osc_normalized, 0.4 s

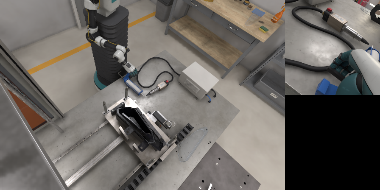R 427 -240 48, 6 27 -96, 100 -9 4, 59, tips 16 11 125, 21 86 126, 4 85 125, -13 82 122, -27 82 109. Base. Camera 865 -1038 1182, -18 48 -86, 85 51 11

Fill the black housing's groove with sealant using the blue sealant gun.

[-0.030, -0.123, 0.190, 0.376, -0.071, 0.021, 0.08, 0.000, 0.000, 0.000, 0.000, 0.000, 0.000, 0.000, 0.000, 0.000, 0.000, 0.000, 0.000, 0.000, 0.000, 0.000, 0.000, 0.000, 0.000]
